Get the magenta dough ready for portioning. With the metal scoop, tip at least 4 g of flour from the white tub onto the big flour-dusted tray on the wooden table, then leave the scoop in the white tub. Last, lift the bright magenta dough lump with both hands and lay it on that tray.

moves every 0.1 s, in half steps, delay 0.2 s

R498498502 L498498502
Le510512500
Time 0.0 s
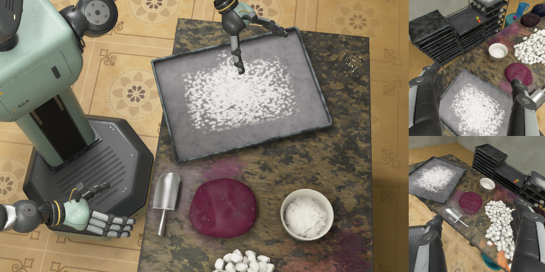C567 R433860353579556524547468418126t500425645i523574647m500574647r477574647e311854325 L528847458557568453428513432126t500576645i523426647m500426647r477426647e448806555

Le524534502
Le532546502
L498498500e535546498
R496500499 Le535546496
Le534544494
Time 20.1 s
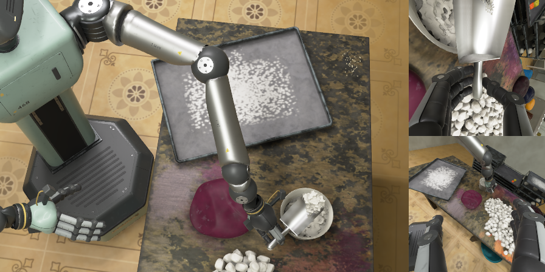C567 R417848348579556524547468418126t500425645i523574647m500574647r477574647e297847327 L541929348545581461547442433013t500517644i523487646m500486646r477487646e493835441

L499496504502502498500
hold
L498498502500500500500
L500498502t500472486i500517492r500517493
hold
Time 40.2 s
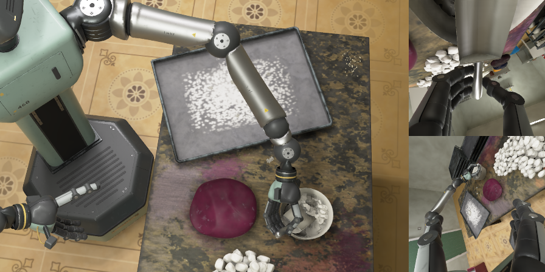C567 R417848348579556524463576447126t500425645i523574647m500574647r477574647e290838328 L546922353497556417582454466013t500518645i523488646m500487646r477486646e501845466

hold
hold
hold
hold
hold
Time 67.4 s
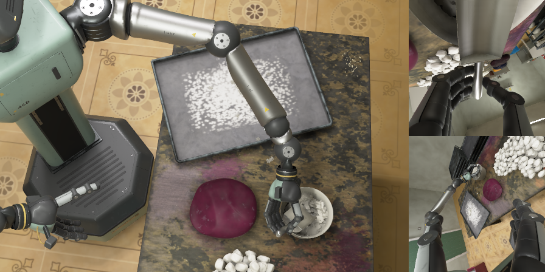C567 R417848348579556524463576447126t500425645i523574647m500574647r477574647e290838328 L546922354497555417582454466013t500518645i523488646m500487646r477486646e501845466

hold
hold
hold
hold
hold
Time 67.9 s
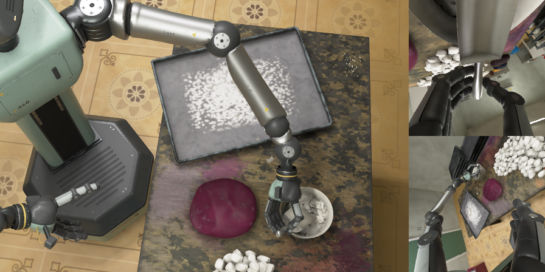C567 R417848348579556524463576447126t500425645i523574647m500574647r477574647e290838328 L546922354497555417582454466013t500518645i523488646m500487646r477486646e501845466

hold
hold
hold
hold
hold
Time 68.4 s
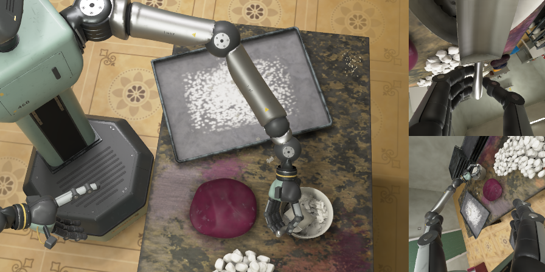C567 R417848348579556524463576447126t500425645i523574647m500574647r477574647e290838328 L546922354497555417582454466013t500518645i523488646m500487646r477486646e501845466

hold
hold
hold
hold
hold
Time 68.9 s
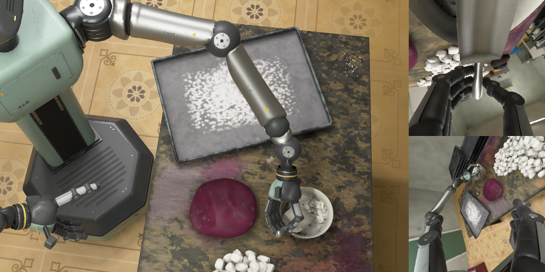C567 R417848348579556524463576447126t500425645i523574647m500574647r477574647e290838328 L546922354497555417582454466013t500518645i523488646m500487646r477486646e501845466

hold
hold
hold
hold
hold
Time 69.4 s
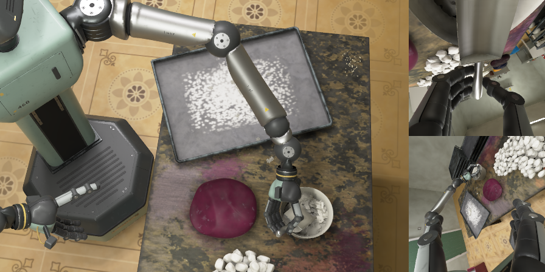C567 R417848348579556524463576447126t500425645i523574647m500574647r477574647e290838328 L546922354497555417582454466013t500518645i523488646m500487646r477486646e501845466

hold
hold
hold
hold
hold
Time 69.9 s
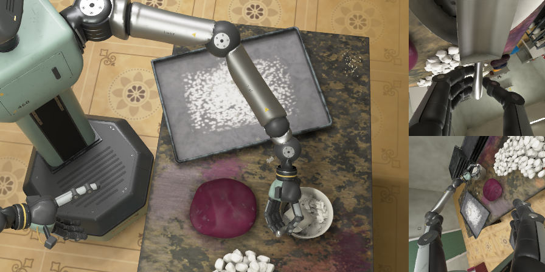C567 R417848348579556524463576447126t500425645i523574647m500574647r477574647e290838328 L546922354497555417582454466013t500518645i523488646m500487646r477486646e501845466

hold
hold
hold
hold
hold
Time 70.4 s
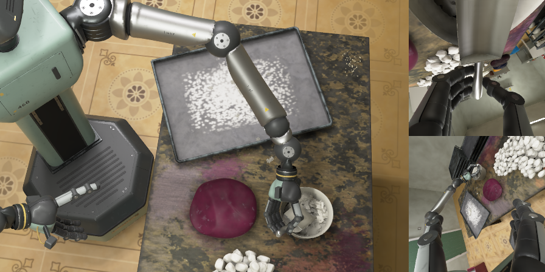C567 R417848348579556524463576447126t500425645i523574647m500574647r477574647e290838328 L546922354497555417582454466013t500518645i523488646m500487646r477486646e501845466

hold
hold
hold
hold
hold
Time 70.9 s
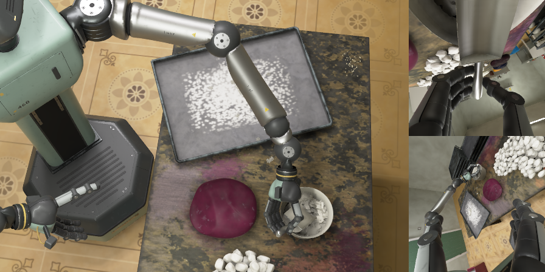C567 R417848348579556524463576447126t500425645i523574647m500574647r477574647e290838328 L546922354497555417582454466013t500518645i523488646m500487646r477486646e501845466

Lt500471485i500515493
hold
hold
hold
hold
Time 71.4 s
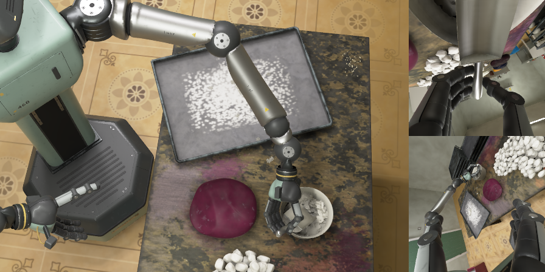C567 R417848348579556524463576447126t500425645i523574647m500574647r477574647e290838328 L546922354497555417582454466013t500518645i523488646m500487646r477486646e501845466

hold
hold
hold
hold
hold
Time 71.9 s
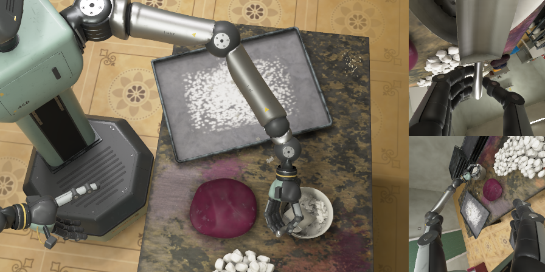C567 R417848348579556524463576447126t500425645i523574647m500574647r477574647e290838328 L546922354497555417582454466013t500518645i523488646m500487646r477486646e501845466

hold
hold
hold
hold
hold
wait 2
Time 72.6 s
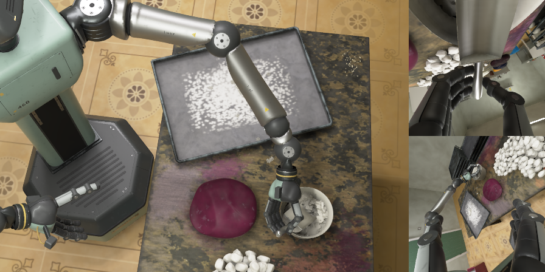C567 R417848348579556524463576447126t500425645i523574647m500574647r477574647e290838328 L546922354497555417582454466013t500518645i523488646m500487646r477486646e501845466

hold
hold
R502502502t500502500i500498500m500498500r500498500 Lt500482492i500509496m500509497r500511496
R509504504502498500500t500506500i500494500m500494500r500494500 L497498504t500497499i500502500m500502500r500502500
R518508503502496500500t500509500i500491500m500491500r500491500 Lt500501500i500499500m500499500r500499500
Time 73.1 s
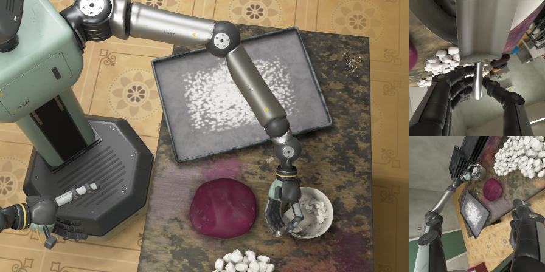C567 R417848348579556524463576447126t500425645i523574647m500574647r477574647e290838328 L546922354497555417582454466013t500518645i523488646m500487646r477486646e501845466

R524512504504496501500t500511500i500490500m500490500r500490500
R531516506506494501500t500510500i500490500m500490500r500490500 L498496502t500500499i500499499m500499499r500499499
R538520505506494501500t500508500i500489500m500489500r500489500 Lr500499500
R546524506506494501500t500506499i500496499m500496499r500496499 Lt500503500i500496500m500496500r500496500
R552526507508492501500t500506499i500496499m500496499r500496499 L499496504t500508500i500490500m500490500r500492500
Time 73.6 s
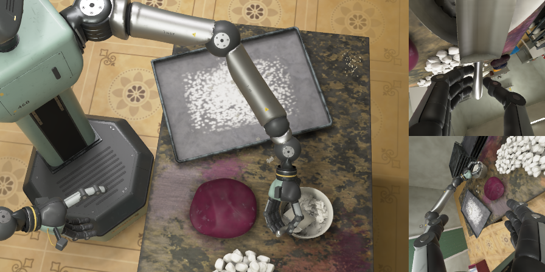C567 R422851349578556529464578448107t500436646i523561647m500561647r477561647e297840326 L546922354497555417582454466018t500520645i523486646m500485647r477485646e501845466

R553528508508492503500t500500501i500499500m500499500r500499500 L498492510t500512500i500486500m500487500r500489500
R555528508508492503500t500509502i500491501m500491501r500491501 L497488518t500512500i500486500m500487500r500487500
R555528508508492501500t500499499i500498500m500498500r500498500 L496476534500502498500t500512500i500487500m500488500r500487500
R555528508508492501500t500502499 L495464550499506496500t500512500i500488500m500489500r500488500e507484550
R555528508508492501500t500506499i500498500m500498500r500498500 L489454561496514491500t500512500i500488500m500489500r500488500e504484568
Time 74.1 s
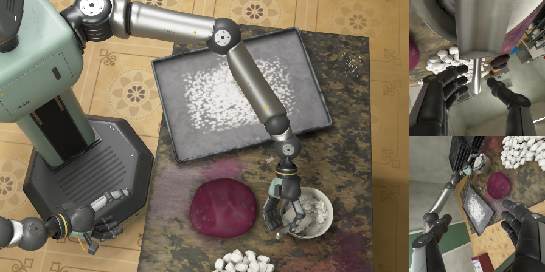C567 R437859350574555539465580451094t500442646i523554647m500554647r477554647e312843323 L546921356497555417582454466039t500530645i523473646m500473646r477474646e501844469

R556526506508492501500t500501499i500501500m500501500r500501500 L481452562491524484500t500513500i500488500m500488500r500488500
R556528506508492503500i500501500m500501500r500501500 L472452556488534477500t500513500i500488500m500488500r500488500
R556530506509492504500 L465456548485542473500t500513500i500488500m500488500r500488500e498492546
R556530504510492502500 L463454546483544469500t500513500i500488500m500488500r500488500
R554528506508492501500 L463456546483546469500t500508500e498494534
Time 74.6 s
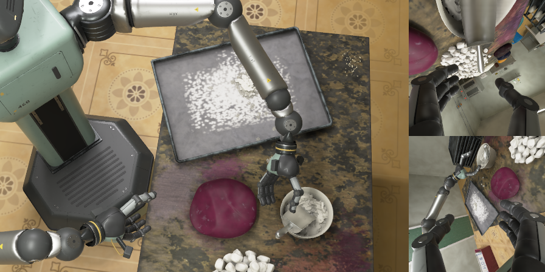C567 R453867352569554549467583455088t500446645i523552647m500552647r477552647e329846324 L542910370490551415569442457073t500546645i523456646m500456647r477456646e502838486

R553526508508492501500 L462452544483546469500e497492530
R553528508508492501500 L461454546483546469500e497490526
R554530506508492501500 L461454546483546469500e496490522
R552526503508492503500 L463454544483546469500e497484514
R548524505508494503500 L463454544483546469500e497480508
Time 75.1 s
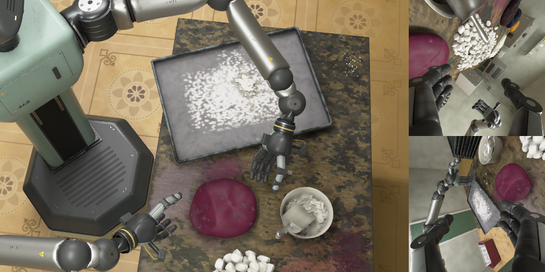C567 R469875354563550559469586460090t500445645i523552647m500552647r477552647e348847327 L532898383469545416528420447095t500557645i523444646m500445647r477445647e501835498

R542520506506494501500 L462454544483546469500e499478506
R532518504504496501500 L464460540487542473500e500484498
R524510502502496500500 L470462533488536477500e499482492
R516508503502498500500 L478472522493524484500e500486490
R512504502502498500500 L485482514496516489500e504490489
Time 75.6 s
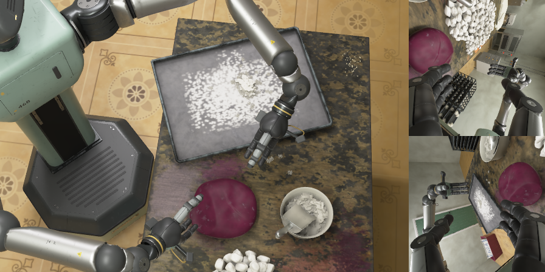C567 R482882355558548566470588463090t500445645i523552647m500552647r477552647e367843336 L523887395449545426483411458095t500557645i523444646m500444647r477445647e499830503

R504502501
hold
hold
hold
hold
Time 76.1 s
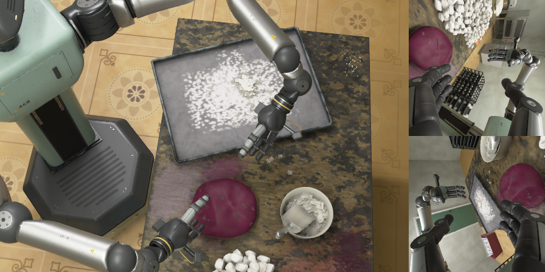C567 R485884355556547568470588463090t500445645i523552647m500552647r477552647e373842340 L520884398444546431470411465096t500557645i523444646m500444647r477445647e499828503

hold
R495498503
R493498503
hold
hold
hold
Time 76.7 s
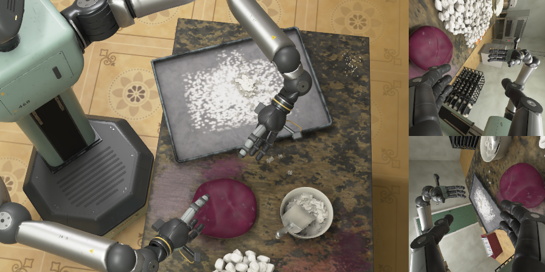C567 R485884356556547568470588464090t500445645i523552647m500552647r477552647e372842339 L520884398444546432470411464096t500557645i523444646m500444647r477445647e499828503

R496502501 L496500501
R496510501e506510503 L496508501e501512494
R495522503e506524503 L496522501e501526492
R496534501e507536505 L498534502e501538492
R498544502e507544505 L498544500e501544492
R498554502e507550505 L498552502e503550492
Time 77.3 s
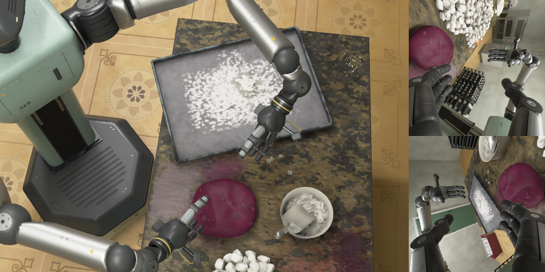C567 R484887356556547568470588464090t500445645i523552647m500552647r477552647e372845339 L520887398444546432470411464096t500557645i523444646m500444647r477445647e499831503

R496550501e507548505 L496550501e503548492
R496546501e507546505 L496546501e501546492
R496540501e507544505 L496540499e501546492
R496542501e507544505 L496542499e501546492
R496542501e507544505 L498542502e501546492
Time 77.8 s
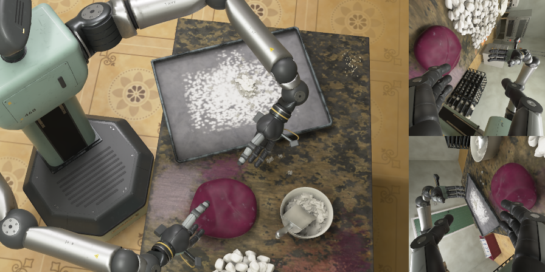C567 R485900356556547568470588464090t500445645i523552647m500552647r477552647e372858339 L520900398444546432470411464096t500557645i523444646m500444647r477445647e499843503

R496542501e507544505 L498542502e501546492
R496542501e505544505 L498542502e501546492
R495544503e505546505 L496544501e501548492
R496542501e507544505 L496540499e501546492
R498542502e507542505 L498540500e501544492
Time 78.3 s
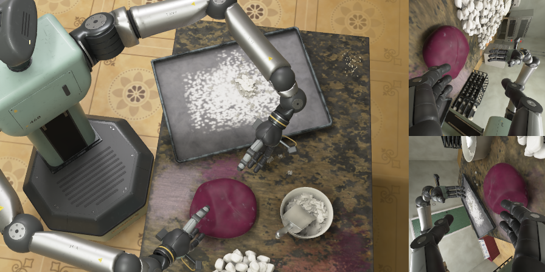C567 R485912356556547568470588464090t500445645i523552647m500552647r477552647e372870339 L520913398444546432470411464096t500557645i523444646m500444647r477445647e499856502

R498536502e505540505 L498536502e501544494
R496526501e506534503 L498526502e501538494
R496512501 L496512501e501520496
R496502501 Le501506494
hold
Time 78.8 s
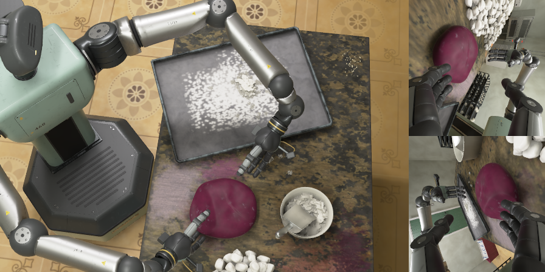C567 R485923356556547568470588464090t500445645i523552647m500552647r477552647e372881339 L520923398444546431470411464096t500557645i523444646m500444647r477445647e499867503

hold
hold
hold
R498510502502500498500t500497500i500503500m500503500r500503500 L498510500
R498526502 L498524498498500502500
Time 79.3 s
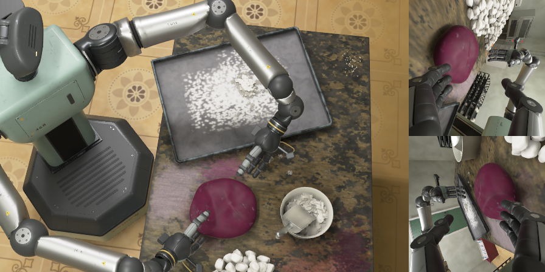C567 R485924356556547568470588464090t500445645i523552647m500552647r477552647e372882339 L520924398444546431470411464096t500557645i523444646m500444647r477445647e499868503

R502544502505500497500i500503500m500503500r500503500 L499542496495500503500
R504556503505500495500 L501556494495500503500
R504562503505502495500 L499560494495500505500
R506556503505500495500 L497558493495500505500
R507546507 L492546490
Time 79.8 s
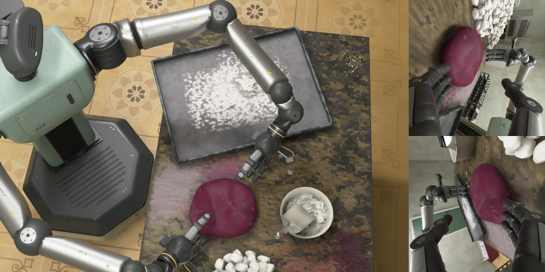C567 R486932356557544569472590466095t500443645i523555647m500555647r477555647e374887341 L520932397443544431472410467096t500557645i523444646m500444647r477445647e500872500

R510530514 L488530486496498499500
R509516518500502500500 L484514485498498500500
R509506520 L483504483
R512504523 L479502480
R517506528i500502500r500501500 L478504478
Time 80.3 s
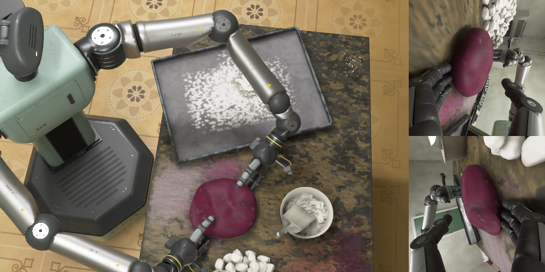C567 R489943358558541570474591468095t500443645i523555647m500555647r477555647e378892345 L519943394442540429474408469095t500557645i523445646m500445646r477445647e501879497

R519506530m500501500 L476504475
R519504532505500497500m500501500 L472504473i500500501
R520504534507498493500r500500501 L471502470495504505500
R522504537m500499501 L469502470492504509500m500501502
R521502538510500492500m500498502r500497502 L467500470490504510500r500502501
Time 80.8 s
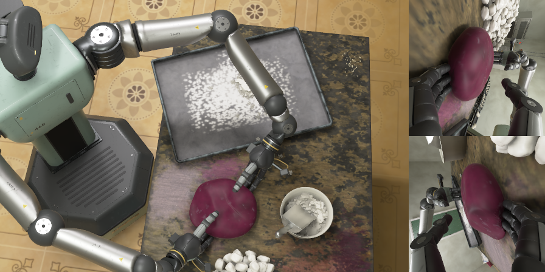C567 R491943360558544569471590467097t500443645i523556647m500557646r477558645e380891347 L517943391444543429472410467097t500557645i523443646m500443645r477443646e501878496

R523500541512500488500m500497502e514528523 L467498470488504510500i500503502m500504503
R521494540515498486500m500495502r500494502e514526523 L467492470486504512500i500505502m500506503r500505502
R519486540515496484500i500495501m500493503r500492503 L469484472485504514500i500507502m500508503r500507502
R517478540515496484500i500492501m500490502r500489503 L468476474483504513500i500510502m500510503r500510503
R516468537517498483500i500489502m500487503r500486503 L470466476483504513500i500512502m500513503r500512503
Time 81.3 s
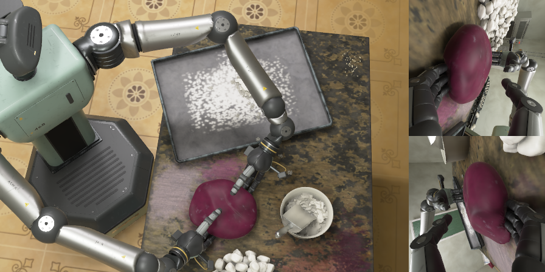C567 R493941362559543569472590468102t500443645i523562645m500563645r477563645e382891349 L515942388443542429474409468102t500557645i523438646m500437645r477437645e501878496

R512456535i500486503m500484503r500483504 L471454479484504511500i500515503m500516503r500515503
R508444532513498486500i500484503m500481503r500479504 L473442481484504509500i500518503m500519503r500517503
R504436531i500482503m500480503r500477503 L475436483i500520503m500520503r500518503
R505436529i500481503m500479503r500477503 L478436486i500521503m500521503r500518503
R507436526i500481503m500480502r500478502 L481436484i500521503m500520502r500516502
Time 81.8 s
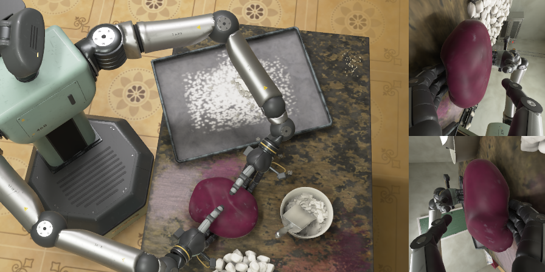C567 R495936364560537571475593472105t500442645i523564644m500565645r477565645e380892347 L513936387441535427479406472105t500558645i523435645m500435646r477437645e501879498

R507438526i500482503m500481502r500481502 L482438485i500520503m500519502
R506448525 L482446487i500520502m500517501
R504460523i500485502 L480460488
R504472521r500491501 L482474489r500504501
Rm500489501r500495501 L484482489i500518501m500511500r500499500
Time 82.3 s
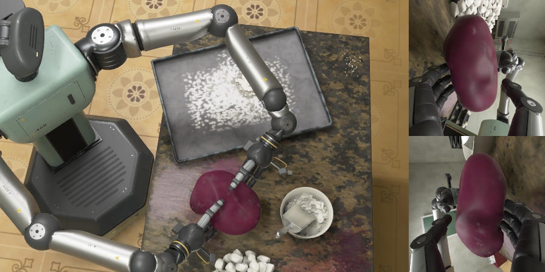C567 R495924365560535571476594474094t500442645i523556646m500553647r477550647e378888345 L513923386441533427480406473094t500558645i523442647m500446647r477451647e500875501

Rm500491501r500498501 Li500519501m500509501r500492499
Rm500492501r500501501 Lm500507501r500490499
Rm500493501r500503500 Lr500492499
Rm500493500r500504499 Li500520501m500504501
Rm500494500r500505499 Lm500503501
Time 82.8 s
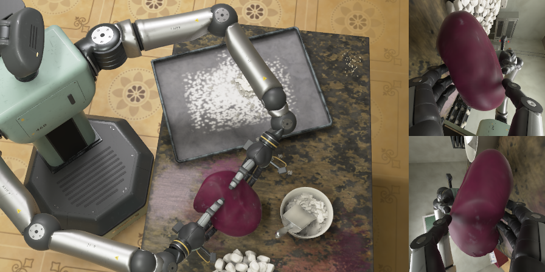C567 R496922365561534572477594475092t500442645i523557647m500552647r477546648e378887344 L513922386440533427480405474090t500558645i523442646m500450647r477449647e500875501

Rm500494500r500505499 Lt500500499i500521501m500502501
Ri500484501m500495500r500505499 Lm500502501
Li500522501m500501501
Rm500495501r500503500 Lm500501500
Rm500495501 Li500523501m500499500
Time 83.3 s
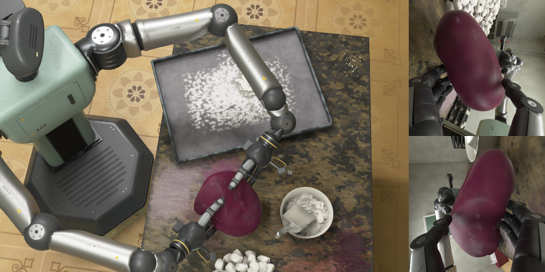C567 R496922365561534572477594475093t500443645i523557647m500553647r477553647e378888345 L512922386440532426481405474091t500557645i523441646m500448647r477445647e500876501

Ri500483501m500496501 Li500524501
Lm500499500
Ri500482501m500496501 Li500525501m500498499
Rm500496501 Lt500500501m500497499
Li500526501
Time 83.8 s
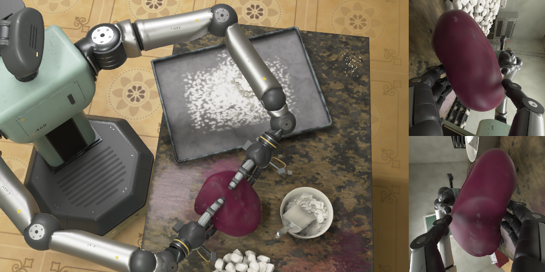C567 R496922366561533572477594475094t500443645i523558646m500554647r477556647e378888345 L512922386440532426481405474093t500557644i523441646m500447648r477445647e500876501

Rm500496501
Ri500481501m500496501 Li500527501
hold
Rm500497501 Li500527501
Li500527501
